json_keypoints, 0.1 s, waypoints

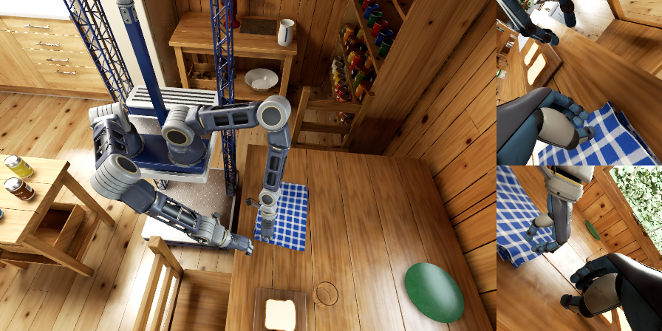R 534 410 118, 1 18 -98, 4 98 18, 20, tips 13 23 104, 18 56 106, 4 56 106, -10 56 102. L 437 489 50, -18 0 -98, -98 -6 18, 11, tips 12 -28 104, 17 -51 105, 3 -51 105, -11 -53 102. Camera 866 434 1116, -59 -3 -81, -9 100 2
{"right": {"points": [533.1, 388.7, 235.6, 533.5, 390.4, 113.9, 535.0, 429.8, 121.1], "thumb": [12.9, 23.0, 104.5], "index": [17.8, 55.7, 105.6], "middle": [3.6, 55.6, 105.7], "ring": [-10.3, 56.0, 102.3]}, "left": {"points": [459.0, 488.4, 168.1, 422.1, 488.1, 52.8, 452.4, 489.9, 47.3], "thumb": [12.5, -27.8, 103.9], "index": [17.4, -51.0, 105.5], "middle": [3.4, -51.4, 105.3], "ring": [-10.7, -52.8, 102.2]}}

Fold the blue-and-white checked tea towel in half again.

{"right": {"points": [534.2, 388.4, 235.3, 533.8, 390.8, 113.7, 535.3, 429.9, 121.0], "thumb": [12.9, 22.8, 104.5], "index": [18.1, 55.8, 105.9]}, "left": {"points": [461.5, 461.5, 155.6, 418.9, 465.4, 42.2, 451.1, 462.3, 34.9], "thumb": [12.4, -26.7, 103.9], "index": [17.4, -52.2, 105.7], "middle": [3.6, -51.4, 105.2], "ring": [-10.8, -52.7, 102.2]}}
